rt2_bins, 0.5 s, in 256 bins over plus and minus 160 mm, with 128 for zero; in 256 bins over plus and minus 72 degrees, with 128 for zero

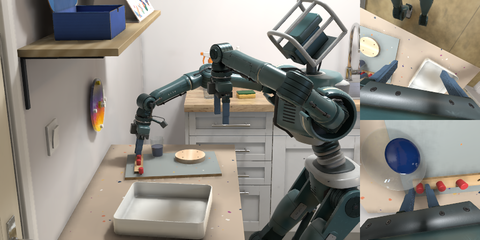R 665 -194 37, 20 2 -98, -5 100 1, 27. L 404 166 277, 0 0 -100, 0 100 0, 110. Base. Camera 778 1783 766, -14 -95 -29, -99 15 -2

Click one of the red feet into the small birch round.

0 128 128 130 128 128 128 255 128 128 128 128 128 128 0 128 128 128
